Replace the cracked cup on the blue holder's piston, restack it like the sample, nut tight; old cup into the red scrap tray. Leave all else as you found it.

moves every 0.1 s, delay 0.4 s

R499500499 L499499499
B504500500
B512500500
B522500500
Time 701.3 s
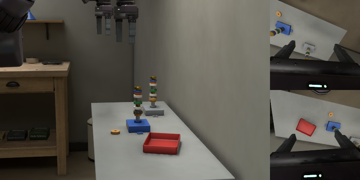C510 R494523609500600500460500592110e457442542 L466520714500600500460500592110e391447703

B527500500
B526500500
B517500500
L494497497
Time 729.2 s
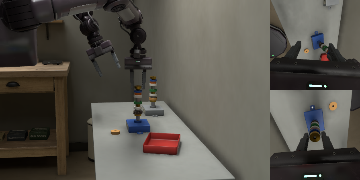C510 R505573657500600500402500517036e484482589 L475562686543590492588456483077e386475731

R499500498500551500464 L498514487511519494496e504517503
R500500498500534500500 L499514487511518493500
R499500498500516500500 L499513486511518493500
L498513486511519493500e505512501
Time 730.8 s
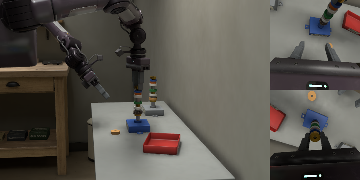C510 R505573657500600500429500570029e483482589 L474587665566574489499486401059e391500733

R499496499500446500500 Le501501500
R499496498501446500500
R499496498500445500500e496495504
R499496498500445500500e498500504
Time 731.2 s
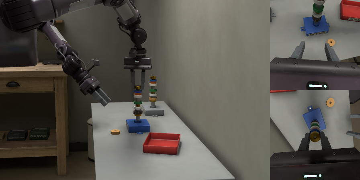C510 R506573657500600500400500496029e481476590 L473591662569571489484500401056e391505732

R499496498500446500500e499501503 L499499498
R498496498500446500500e499501503
R498496498500446500500e499502503
R498496498500446500500e498501504
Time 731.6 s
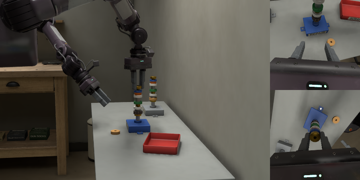C510 R506573657500600500436500423029e479472591 L473591662569571488484500401056e391505732

R498496498500446500500e499501503
R498496498500445500500e499501504
R498496498500446501500e499502503
R498496497500446500500e498500504
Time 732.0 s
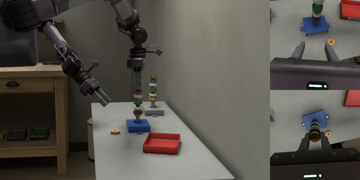C510 R506573657500600500512500401029e479472591 L474591662569571488484499401056e391505732

R499496497500445500500e499501503
R499496497500445500500e499502504
R499496497500446500500e498500504
R499496497500446500500e498501504
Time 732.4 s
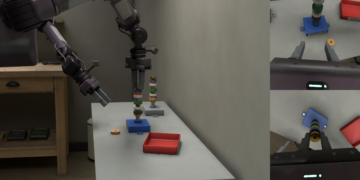C510 R506573657500600500581500441029e479472591 L473591662569571488484499401056e391505732

R499496497500446500500e499502503
R499496497500446500500e499502504
R499496497500446500500e497498505
R499496497500445500500e493492507
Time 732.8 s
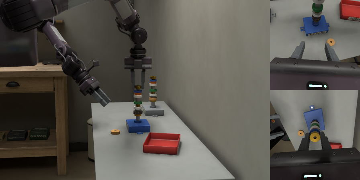C510 R506573657500600500598500519029e479472591 L473591662569571488484499401056e391505732

R499496497500449500500e491490509
R499496497500469500500
R500496497500489500500
hold
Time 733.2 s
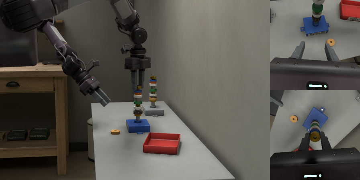C510 R505573657500600500552500585029e478470592 L473590662569571488484499401056e391505732

hold
hold
hold
L499499498
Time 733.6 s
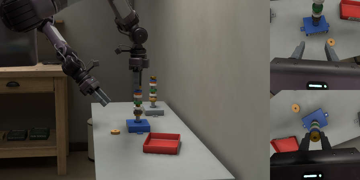C510 R505573657500600500526500596029e477468593 L473591662569571488484499401056e392505732

L499498497
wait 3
R500498498500501500510
R500499498500501500507
hold
R500499498500504500500
R499499498500521500500
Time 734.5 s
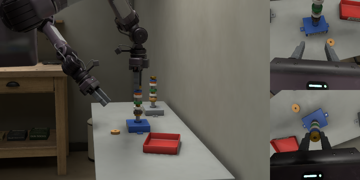C510 R505573657500600500526500596029e477468593 L473590662569571488484499401056e392505732

R498500498500540500500
R499500498500549500500
R499500498499551500500
R499499499500551500500
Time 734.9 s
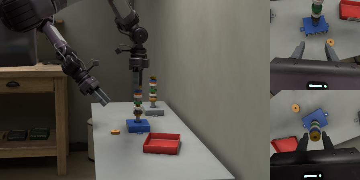C510 R506573657500600500533500594036e477469592 L473590662569571488484500401056e392505732

R498499499500551500500
R499499498500551500500
R499500498500551500500
R499500498500551500500
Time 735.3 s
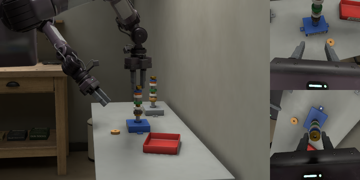C510 R506573657500600500588500548036e481475591 L473590662569571488484500401056e392505732

R499499498500550500500e502510501
R499499498500550500500e500505503
R499499499500551499500e499502503
R499499499500551499500e499502503
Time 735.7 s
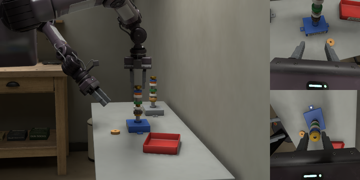C510 R506573657500600500596500473036e483481589 L473590662569571488484500401056e392505732

R499499498500551500500e499502503
R499500498500551500500e498500504
R499500498500548500464
R499499499500532500500e499503503
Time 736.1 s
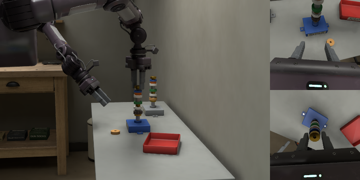C510 R506573657500600500550500414036e483482589 L473590662569571488484500401056e392505732

R499499498500516500500
hold
hold
hold
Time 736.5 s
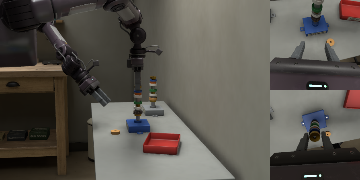C510 R505573657500600500481500402036e484482589 L473590662569571488484500401056e392505732

hold
hold
R498499498500496500500
R498498498500478500500
